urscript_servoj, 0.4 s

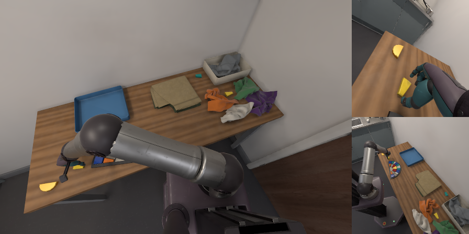R joints -75 65 2 70 31 10 -41, 188 666 41, 0 0 -100, 5 100 0, 40, tips 15 9 124, 15 85 125, 6 43 74, -10 41 66, -21 39 60. Torso joints 755. Base. Camera 7 153 803, 49 -4 -87, -7 -100 0
servoj([-1.3019, 1.1398, 0.0422, 1.2134, 0.5454, 0.1798, -0.7238])
rq_move(148)
set_thumb([0.015, 0.009, 0.124])
set_index([0.015, 0.085, 0.125])
set_middle([0.006, 0.043, 0.074])
set_ring([-0.010, 0.041, 0.066])
set_little([-0.021, 0.039, 0.060])
set_torso([0.755])
set_base([0.000, 0.000, 0.0000])

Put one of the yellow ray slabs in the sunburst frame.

servoj([-1.2985, 1.1590, 0.0494, 1.2018, 0.5430, 0.1718, -0.7282])
set_ring([-0.010, 0.041, 0.065])
